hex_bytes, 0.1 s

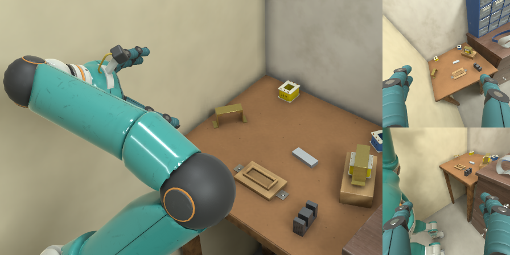R 125 729 271, -32 45 83, 95 17 27, 126, tips 0 -75 146, 12 74 147, -12 74 147. L -122 545 724, 67 53 53, 37 38 -85, 126, tips 0 75 145, 12 -74 147, -12 -74 147. Base. Camera 945, -7 66 75, 99 10 0

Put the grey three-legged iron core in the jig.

8008008008008008000008008008008008008008008008008008008008008008000008008008008008008008008008008378C374B
